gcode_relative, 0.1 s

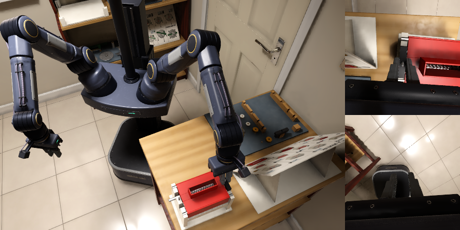R 503 -149 112, 0 0 -100, 5 -100 0, 24. L 502 532 157, 18 11 -98, 54 -84 0, 13. Base. Camera 875 444 969, -60 -15 -79, -21 98 -3

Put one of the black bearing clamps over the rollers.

T2 G91 G1 X0.1 Y-0.5 Z0.7 A0.0 B0.0 C0.0 S0.2
